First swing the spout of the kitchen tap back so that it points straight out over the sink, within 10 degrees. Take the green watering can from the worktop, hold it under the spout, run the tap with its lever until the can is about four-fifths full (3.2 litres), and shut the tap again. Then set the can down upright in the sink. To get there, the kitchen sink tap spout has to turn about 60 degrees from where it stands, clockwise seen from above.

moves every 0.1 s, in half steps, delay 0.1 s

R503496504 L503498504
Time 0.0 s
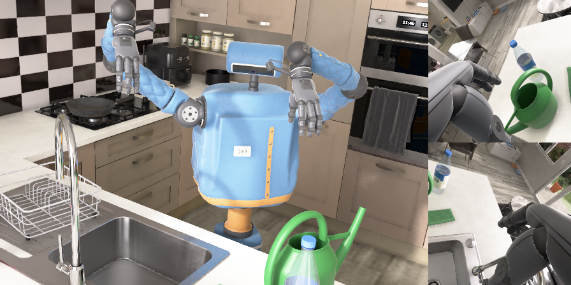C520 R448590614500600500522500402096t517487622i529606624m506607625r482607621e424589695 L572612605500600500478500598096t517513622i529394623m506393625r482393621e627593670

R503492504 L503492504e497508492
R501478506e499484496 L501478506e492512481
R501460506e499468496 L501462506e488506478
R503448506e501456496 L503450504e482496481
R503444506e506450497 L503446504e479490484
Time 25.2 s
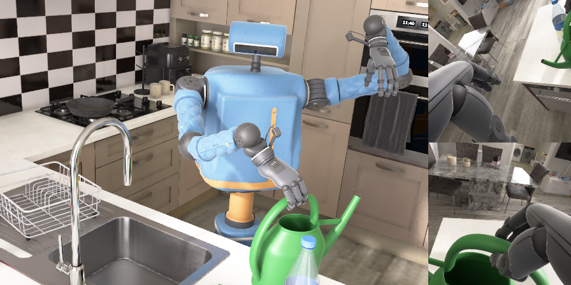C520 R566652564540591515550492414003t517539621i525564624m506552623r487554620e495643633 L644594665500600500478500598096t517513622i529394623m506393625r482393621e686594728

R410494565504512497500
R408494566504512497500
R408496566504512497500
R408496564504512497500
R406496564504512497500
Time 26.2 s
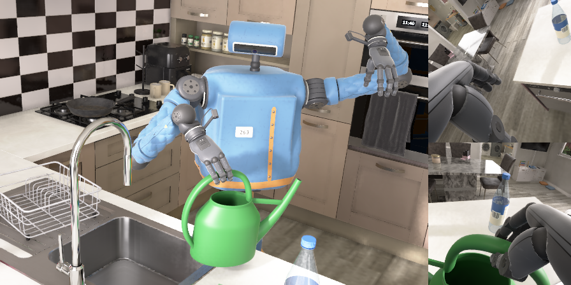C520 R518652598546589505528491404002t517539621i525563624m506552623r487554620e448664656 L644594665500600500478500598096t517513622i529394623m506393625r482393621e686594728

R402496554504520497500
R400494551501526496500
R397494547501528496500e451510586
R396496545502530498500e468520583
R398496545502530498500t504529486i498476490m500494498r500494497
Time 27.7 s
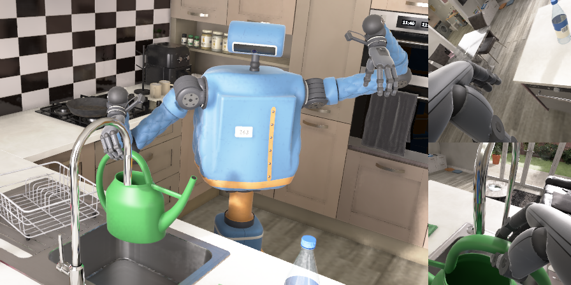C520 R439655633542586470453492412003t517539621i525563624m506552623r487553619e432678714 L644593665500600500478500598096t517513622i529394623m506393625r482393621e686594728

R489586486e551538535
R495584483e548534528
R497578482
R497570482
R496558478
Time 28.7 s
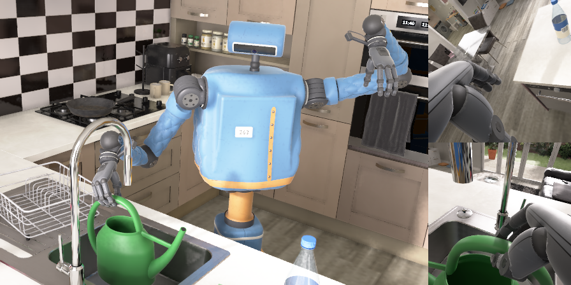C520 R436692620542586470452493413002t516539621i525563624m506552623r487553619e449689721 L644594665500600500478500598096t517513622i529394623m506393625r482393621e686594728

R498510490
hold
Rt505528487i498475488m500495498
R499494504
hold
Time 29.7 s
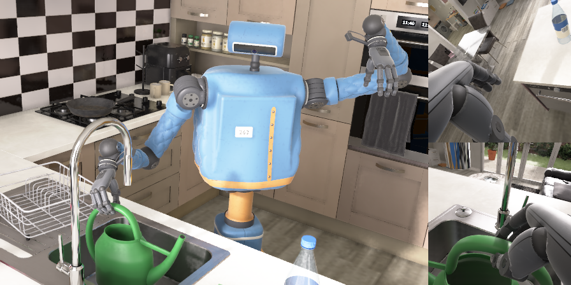C520 R435697617542586469452492413002t516539621i525563624m506552623r487553619e450690720 L644594665500600500478500598096t517513622i529394623m506393625r482393621e686594728

R498522490
R498522490
R497522492
R499522494
R502518502
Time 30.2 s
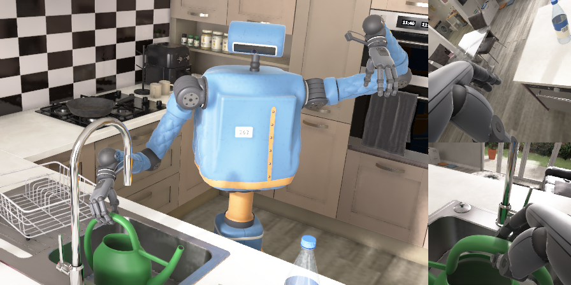C520 R435703615542585469452492413002t516539621i525563624m506552623r487553619e452691719 L644594665500600500478500598096t517513622i529394623m506393625r482393621e686594728

R505510517
R507504527
R507502529t506528487i498475488m500494498r500497499
R506502521
hold
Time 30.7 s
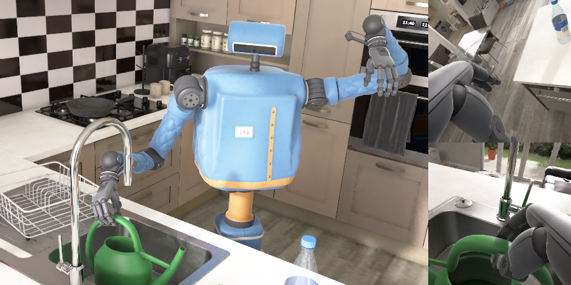C520 R436707619542585469452492413001t516539621i525562623m506551623r487553619e455692723 L644594665500600500478500598096t517513622i529394623m506393625r482393621e686594728

hold
hold
R498500502t505522491i498481492m500496498
Rt502508497i499493498m500499499r500499500
Rt500499500i500501500m500501500r500501500
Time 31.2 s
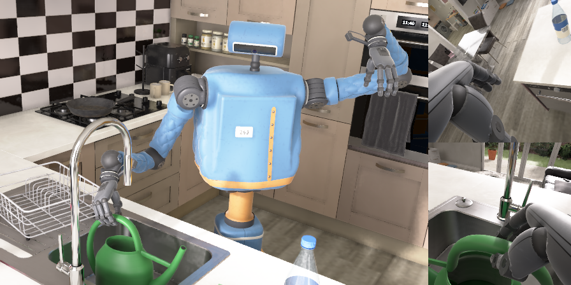C520 R436707619542585469452492413001t516539621i525561623m506551623r487553619e455692724 L644594665500600500478500598096t517513622i529394623m506393625r482393621e686594728

Rt500499500i500501500m500502500r500502500
Rt500499500i500501500m500502500r500503500
Rt500499500i500502500m500503500r500503500
Rt500494500i501506500m500508500r499508501
Rt500485501i501513501m500515501r499511501
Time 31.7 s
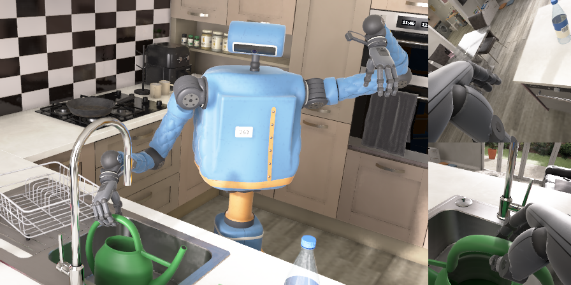C520 R436707619542585469452492413007t516535622i525564623m506553623r487556619e455692724 L644594665500600500478500598096t517513622i529394623m506393625r482393621e686594728

Rt501481501i502517501m500519501r499516502
Rt501486501m500517501
Ri501506501m500512501r499511501
Rt500497501i500499500r499507500
Ri500497500
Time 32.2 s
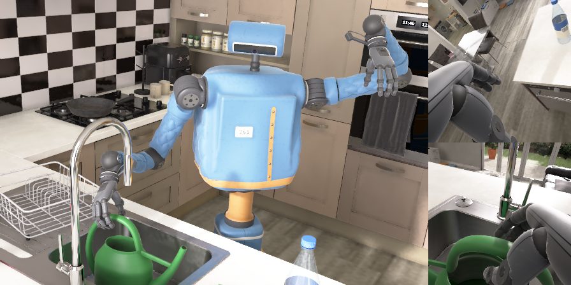C520 R436707619542585469452492413046t517517623i527582625m506577625r485575621e455692724 L644594665500600500478500598096t517513622i529394623m506393625r482393621e686594728

R500498502i500496500
Ri500498500
hold
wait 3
R502500502
hold
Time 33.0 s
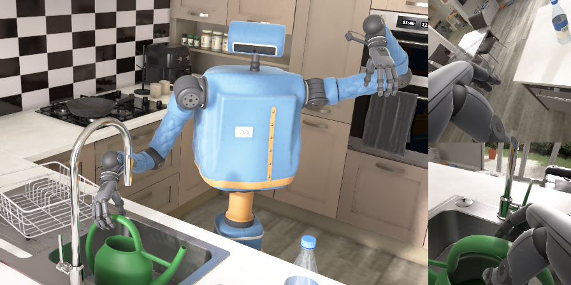C520 R436707619542585469452492413046t517515624i526578625m506578625r485578621e455692724 L644594665500600500478500598096t517513622i529394623m506393625r482393621e686594728

hold
hold
R493484507
R486468513
R479454516
R475444519
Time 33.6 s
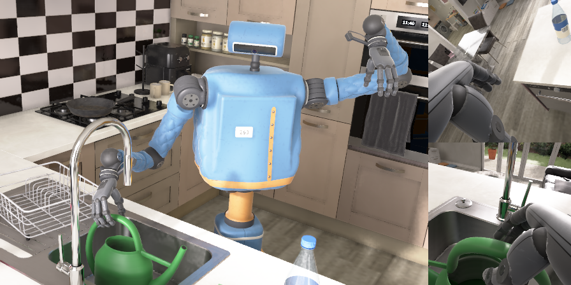C520 R436705620542585469452492413046t517515624i526578625m506578625r485578621e454691724 L644594665500600500478500598096t517513622i529394623m506393625r482393621e686594728

R481426516
R487420506500500502500
R480442481498494513500
R473472454494488523500
R468492439493484530500
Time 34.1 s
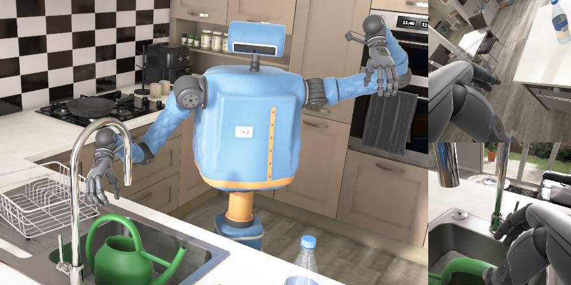C520 R431688622541586469452491413046t517515624i526578625m506578625r485578621e444687721 L644594665500600500478500598096t517513622i529394623m506393625r482393621e686594728

R466500437492484532500
R466502437492484532500
R466504437492484532500
R466504437492484532500
R466504437492484532500
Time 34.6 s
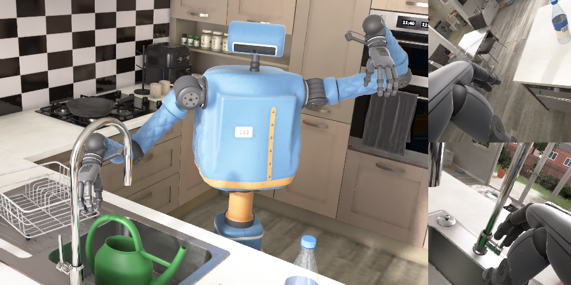C520 R420688603518593468473473407046t517515624i526578625m506578625r485578621e435681709 L644594665500600500478500598096t517513622i529394623m506393625r482393621e686594728

R466504437492486532500
R463504433491486530500
R456502425493490520500
R449500422
R456510437
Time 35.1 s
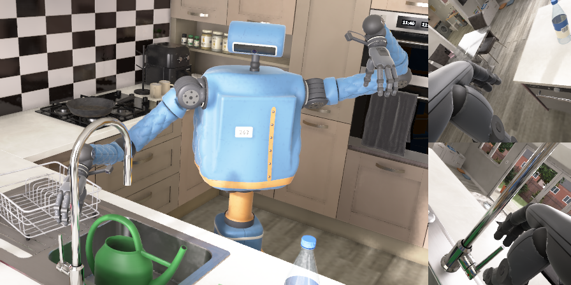C520 R409690584498593463494463407046t517515624i526578625m506578625r485578621e429673696 L644594665500600500478500598096t517513622i529394623m506393625r482393621e686594728

R470522457
R486540480
R500552500
R511548516
R517534527
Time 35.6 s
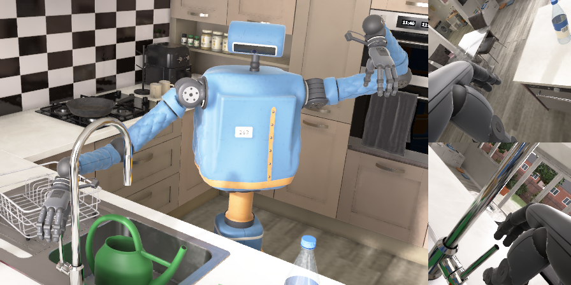C520 R402698574498593463494463407046t517515624i526578625m506578625r485578621e430670685 L644594665500600500478500598096t517513622i529394623m506393625r482393621e686594728

R525520536e515530536
R528508544
R528504544
R535508545m500492498
R539510546502498500500m500486498
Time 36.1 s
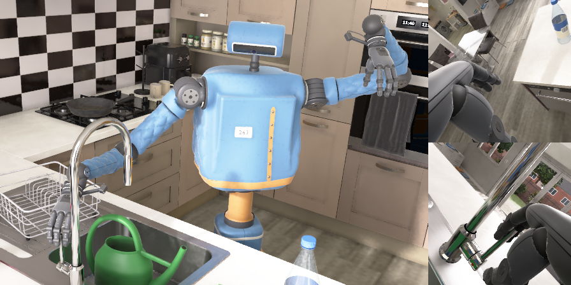C520 R407704582497593462493462408052t517515624i526578625m506589626r485578621e433677695 L643594665500600500478500598096t517513622i529394623m506393625r482393621e686594728

R541514545m500481497
R538516540m500478497
R533514535m500474496
R527510524m500469495
Ri500503500m500465493
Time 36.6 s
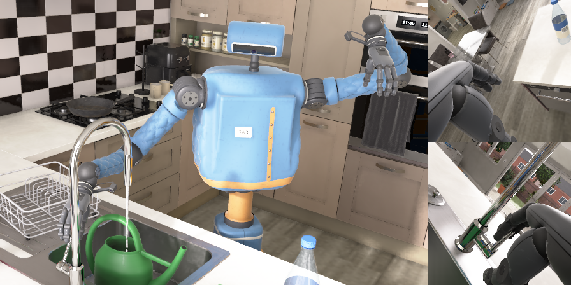C520 R412707591495592462492462408054t517515624i526576625m506596626r485578621e436681704 L643594665500600500478500598096t517513622i529394623m506393625r482393621e686594728

Rm500462492
Ri500505500m500459490
Rm500457489
Ri501506500m500454487
R516494509i501507500m500453486
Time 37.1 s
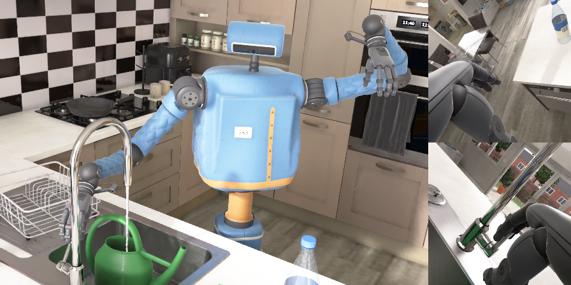C520 R412707591495592462492461408053t517515624i526575625m506595625r485578621e437682705 L643594665500600500478500598096t517513622i529394623m506393625r482393621e686594728

R513480506
R508456499i501508500m500456486
R499440496i500501500
R505426507i500497500m500496497
R525432538m500515508
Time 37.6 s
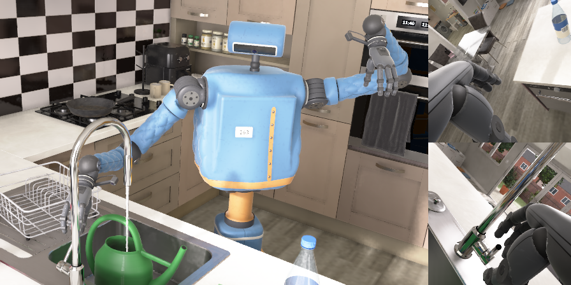C520 R413699590497593463493463407034t517515624i527582625m506550613r485578621e433679703 L644594666500600500478500598096t517513622i529394623m506393625r482393621e686594728

R537452558502502491500i500497500m500521510
R534470561502506479500m500520509
R527488556505510471500m500516505
R521500549506512468500m500510503 L501498504
R518504543506512466500
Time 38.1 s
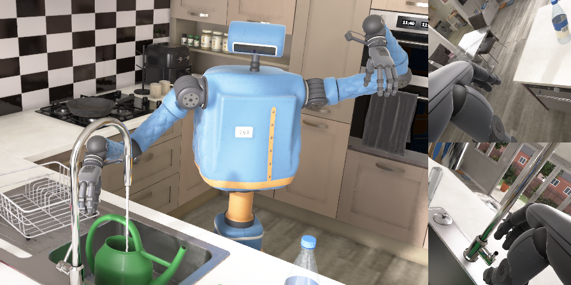C520 R421688603507593465485466407043t517516624i526578625m506572623r485578621e435680712 L644594665500600500478500598096t517513622i529394623m506393625r482393621e686594728

R518504543506512466500
R518502543504512467500
R516504546504512467500
R516504546506512468500
R518504543506512468500
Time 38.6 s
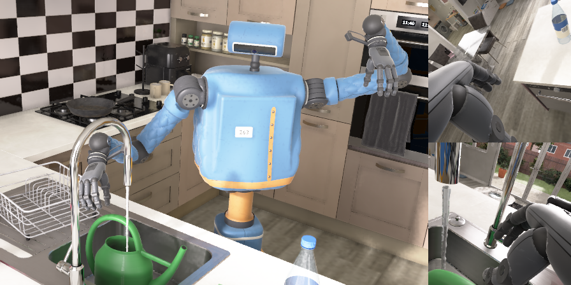C520 R427689615532589467465478409046t517516624i526578625m506578625r485578621e441685720 L644594665500600500478500598096t517513622i529394623m506393625r482393621e686594728

R519506537505510471500
R515510528504508477500
R517518513503506485500
R520526500
R523530490500500498500
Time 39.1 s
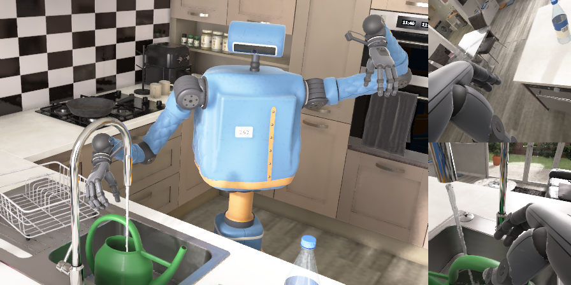C520 R431691623549581467454491412046t517516624i526578625m506578625r485578621e447688725 L644594665500600500478500598096t517513622i529394623m506393625r482393621e686594728

R522532488
R520532488e525514493
R520532488
R521530490
R517524491
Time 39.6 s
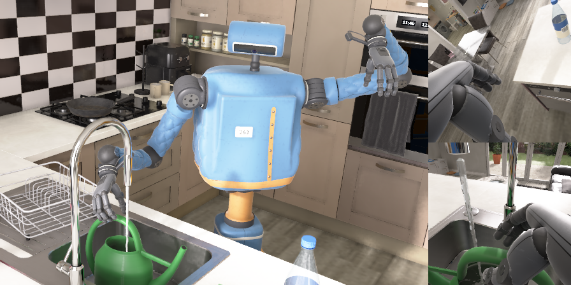C520 R438701619550580467453493412046t517516624i526578625m506578625r485578621e453691724 L644594665500600500478500598096t517513622i529394623m506393625r482393621e686594728

R509514494
R502504500
hold
hold
Rt500502500m500499500r500499500
